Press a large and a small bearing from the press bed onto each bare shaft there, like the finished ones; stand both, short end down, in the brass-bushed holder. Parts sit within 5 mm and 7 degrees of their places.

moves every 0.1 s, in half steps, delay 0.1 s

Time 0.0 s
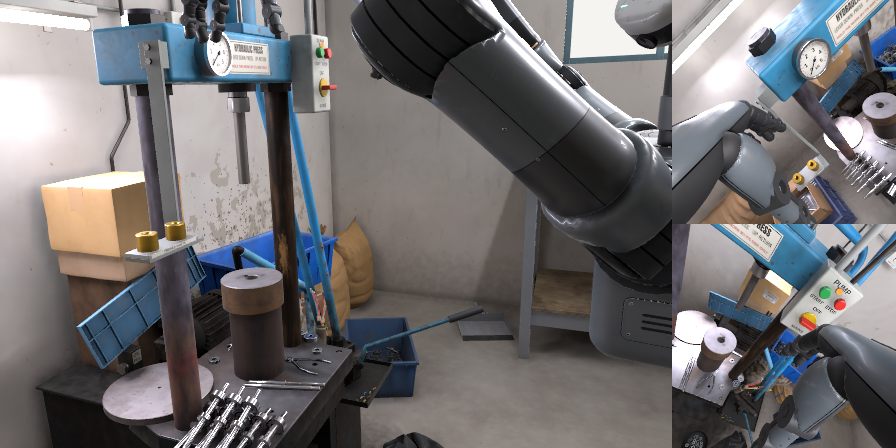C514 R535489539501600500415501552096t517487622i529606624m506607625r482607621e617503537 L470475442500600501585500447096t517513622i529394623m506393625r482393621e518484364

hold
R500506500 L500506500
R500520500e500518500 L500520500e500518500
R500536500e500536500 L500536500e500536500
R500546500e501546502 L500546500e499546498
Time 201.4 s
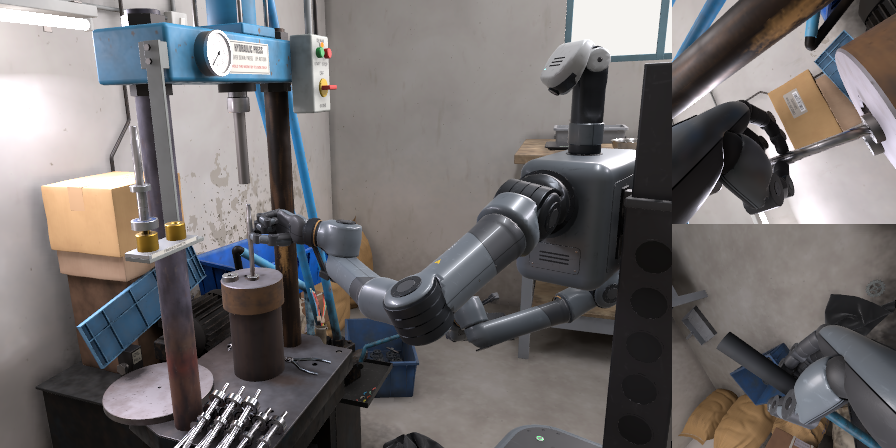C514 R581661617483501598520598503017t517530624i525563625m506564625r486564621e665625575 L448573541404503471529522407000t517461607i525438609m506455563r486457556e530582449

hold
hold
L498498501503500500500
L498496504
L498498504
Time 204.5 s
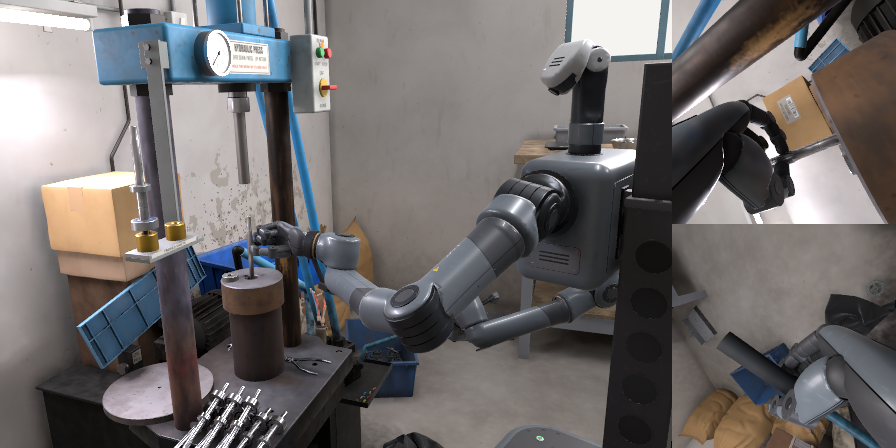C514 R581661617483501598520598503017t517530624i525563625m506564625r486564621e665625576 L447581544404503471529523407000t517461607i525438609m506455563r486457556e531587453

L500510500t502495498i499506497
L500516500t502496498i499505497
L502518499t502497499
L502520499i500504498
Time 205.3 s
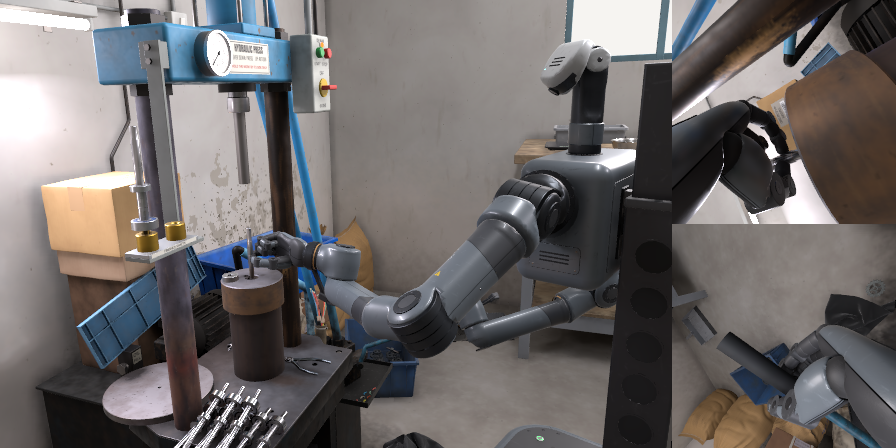C514 R581661617483501598520598503017t517530624i525563625m506564625r486564621e665625576 L447588544404502471529522407000t518461608i525438608m506455564r486457557e533590453

L500512500t500497499r500501501
L500506500m500500501e497496500
Lr500500501
hold
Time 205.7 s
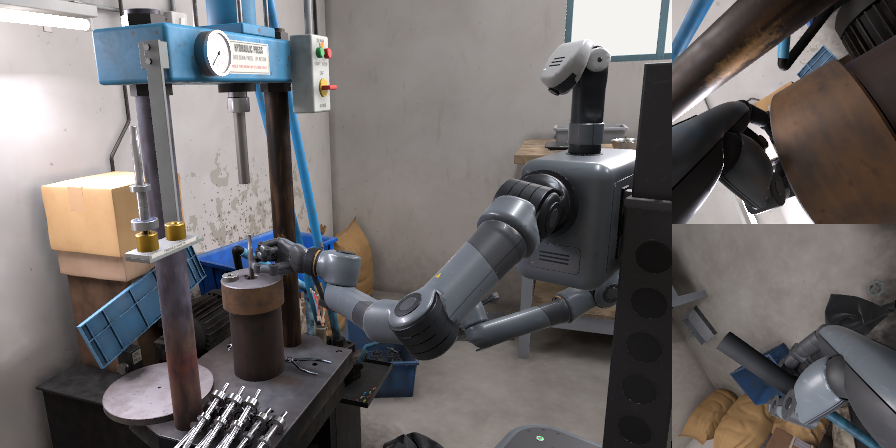C514 R581661617483501598520598503017t517530624i525563625m506564625r486564621e665625576 L446591544404502471529522407000t518462608i525438608m506456565r487458558e533590453

hold
R506514501499500506500
R511534501497500512500
R515554503496500521500
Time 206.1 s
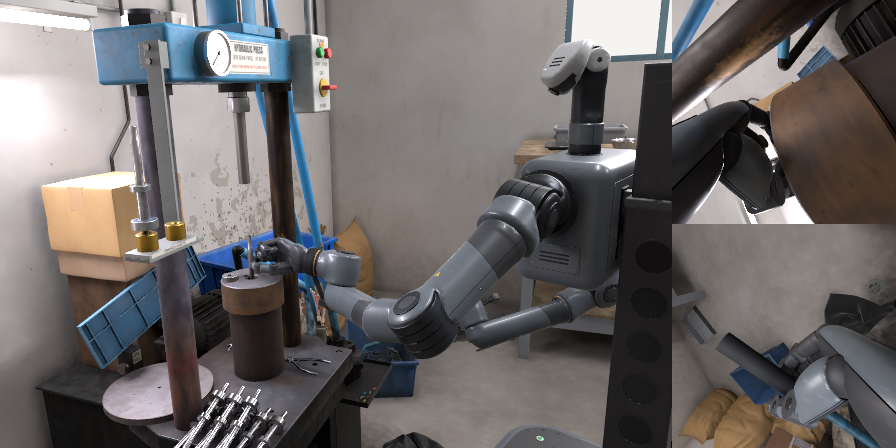C514 R582662617483501599518598503017t517530624i525563625m506564625r486564621e666625576 L446591544404502471529522407000t518461608i525438608m506456566r487458558e532590453

R518570503494500525500t500503499
R515574503494500525500t500505499
R512566503495500522500t500507499
R510546502497500515500
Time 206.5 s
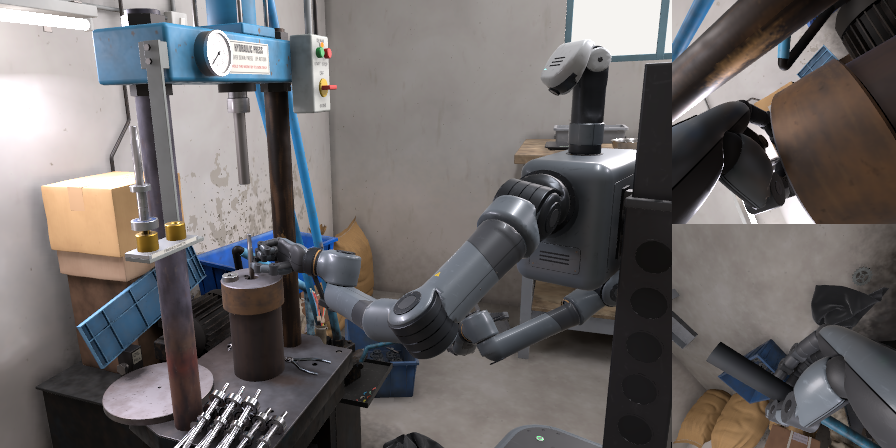C514 R585676618483500599499600499024t516523624i525564625m506564625r486564621e670624577 L447590544404502471529523407000t518461608i525438608m506456566r487458558e532590453

R507528502t501512498
Rt502514498
Rt502515497
Rt502516497
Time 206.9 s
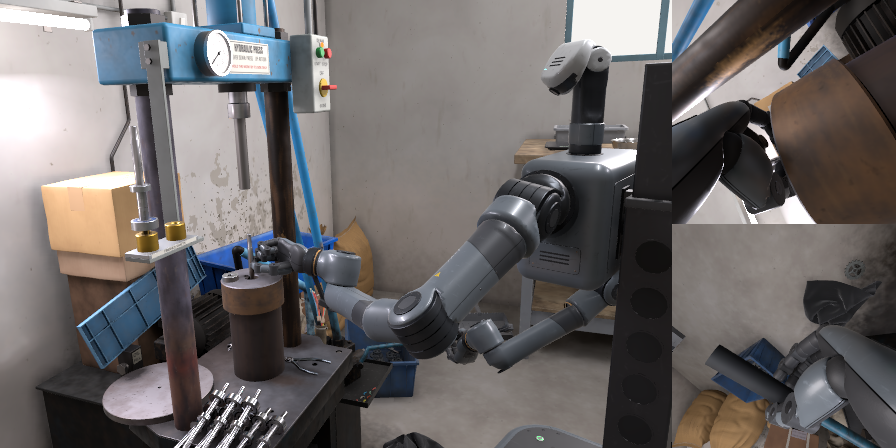C514 R585680618483500599494600499025t516522624i525564625m506564625r486564621e671624577 L446590544404502471529523407000t518461608i525438608m506456566r487458558e532590453

Rt502517497
Rt502517497
R503508500500500500500t502517497 Li500502499m500500501r500500501
Rt502517496
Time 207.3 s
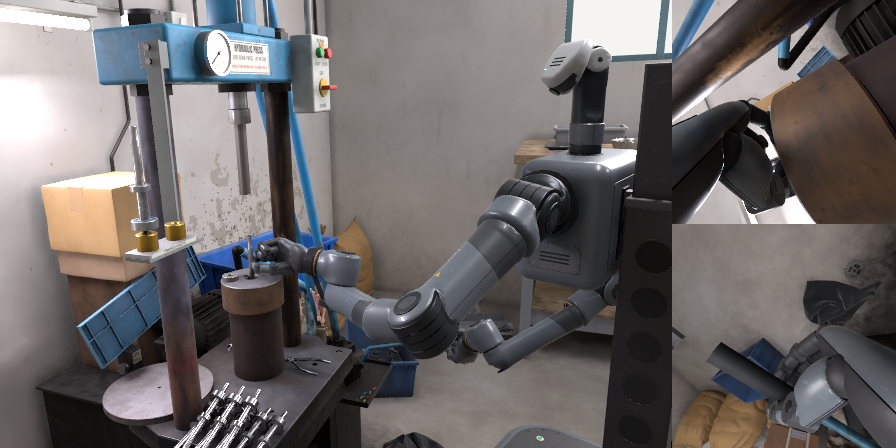C514 R585680618483500599494600499021t516526624i525564625m506564625r486564621e671624577 L447590544404502471529523407000t518461608i525438608m506456566r487458558e532590453

Rt502517496
Lt500498499
R503508500
Rt502515496
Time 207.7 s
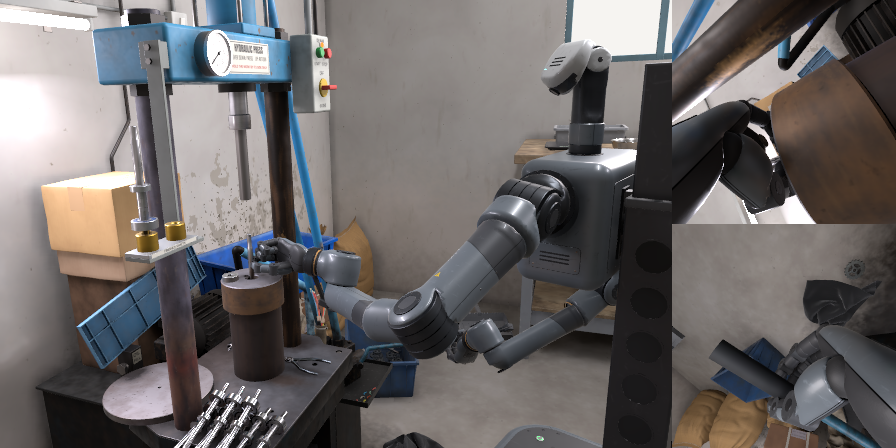C514 R585680618483500599494600499018t517529623i525564625m506564625r486564621e671624577 L447590544404502471529523407000t518461608i525438608m506456567r487458559e532590453

hold
hold
hold
Rt502514497
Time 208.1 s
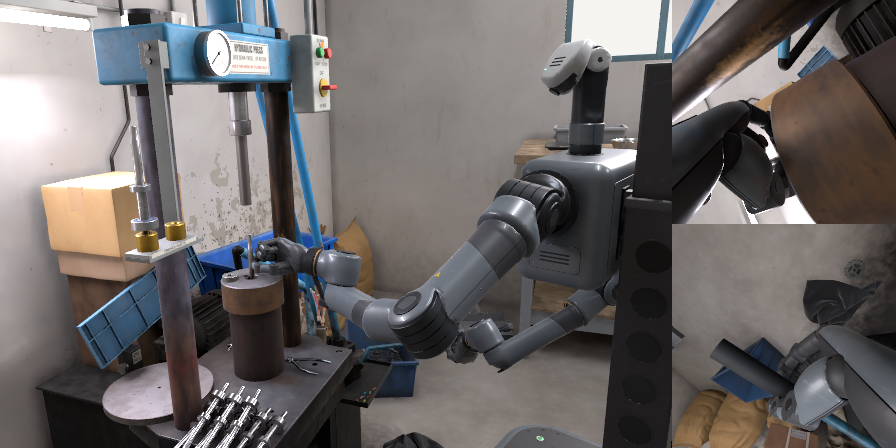C514 R585680618483500599494600499017t517530623i525564625m506564625r486564621e671624577 L447590544404502471529523407000t518461607i525438608m506456567r487458559e532590453

hold
hold
Rt501514497
hold
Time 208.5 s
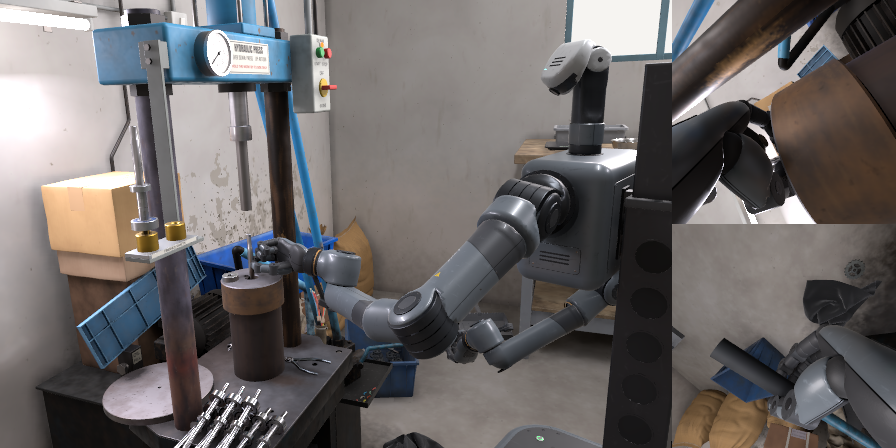C514 R585680618483500599494600499017t517531623i525564625m506564625r486564621e671624577 L447590544404502471529523407000t518461607i525438608m506456567r487458559e532590453

Rt501513497
hold
hold
hold
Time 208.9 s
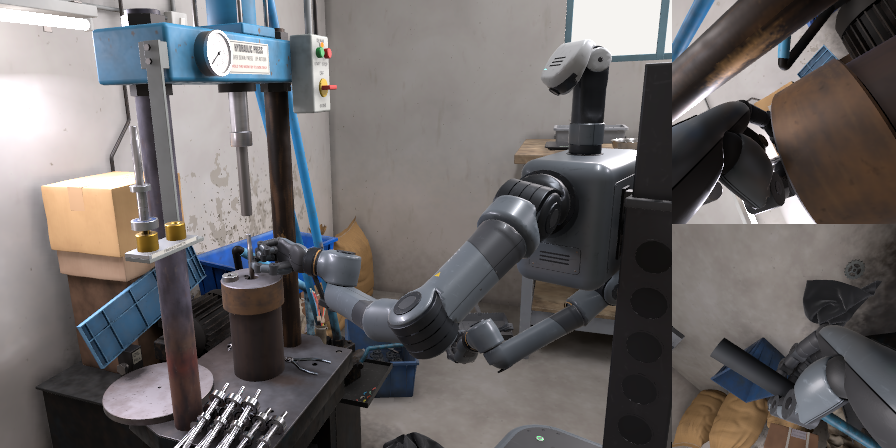C514 R585680618483500599494600499016t517531624i525564625m506564625r486564621e671624577 L447590544404502471529523407000t518461607i525438608m506456567r487458559e532590453

hold
Rt501512497
hold
hold
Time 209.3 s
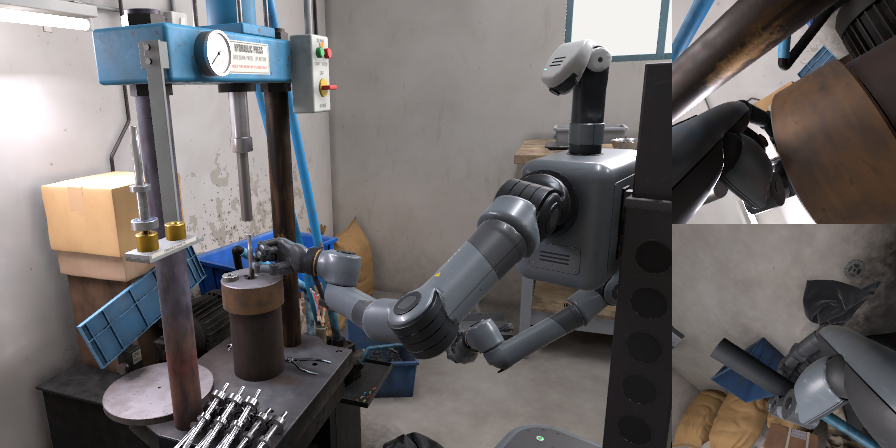C514 R585680618483500599494600499016t517531624i525564625m506564625r486564621e671624577 L447590544404502471529523407000t518461607i525438608m506456567r487458559e532590453

hold
hold
Rt501511497
hold
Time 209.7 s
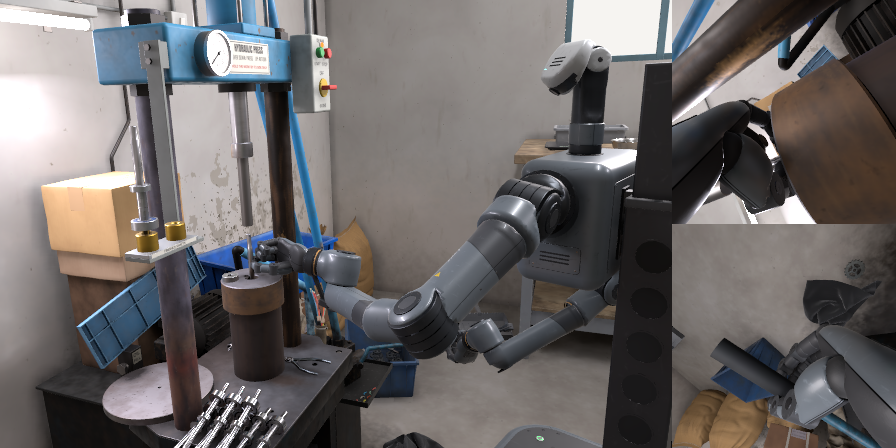C514 R585680618483500599494600499017t517531624i525564625m506564625r486564621e671624577 L447590544404502471529523407000t518461607i525438608m506456567r487458559e532590453

hold
hold
hold
hold
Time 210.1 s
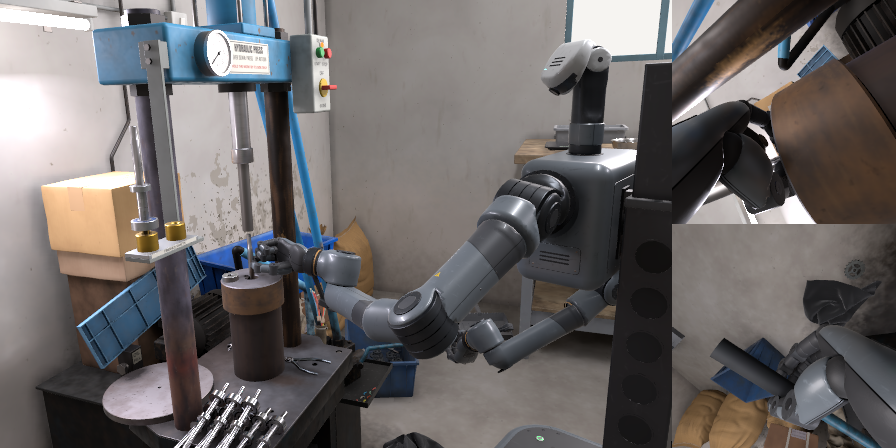C514 R585680618483500599494600499017t517530623i525564625m506564625r486564621e671624577 L447590544404502471529523407000t518461607i525438608m506456567r487458559e532590453

hold
hold
Rt500511497 Lt499498499
hold
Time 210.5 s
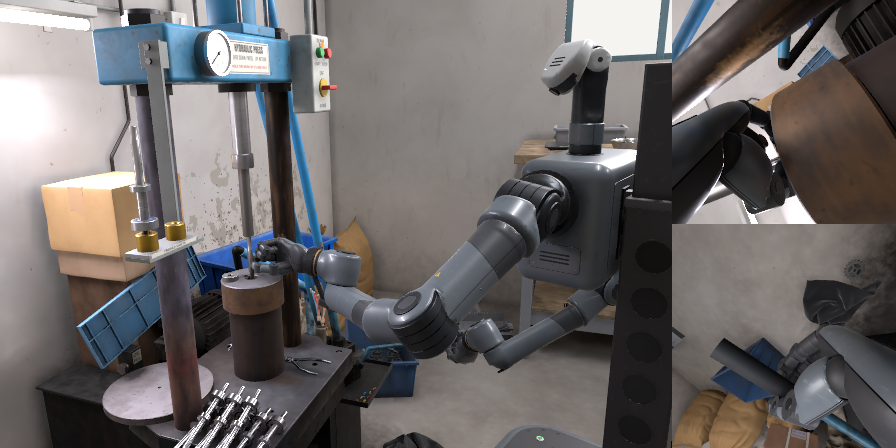C514 R585680618483500599494600499017t517530623i525564625m506564625r486564621e671624577 L446590544404502471529523407000t518461607i525438608m506456567r487458559e532590453

hold
Rt501511498
hold
hold
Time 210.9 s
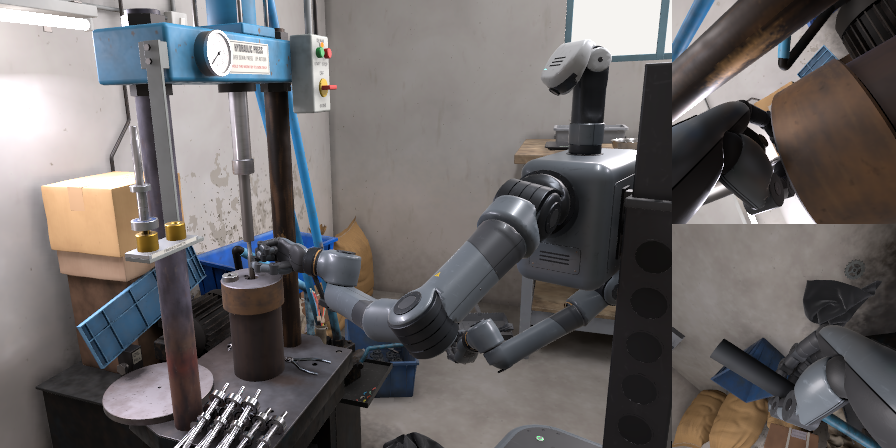C514 R585680618483500599494600499018t516529624i525564625m506564625r486564621e671624577 L447590544404502471529523407000t517461607i525438608m506456567r487458559e532590453

hold
hold
hold
hold
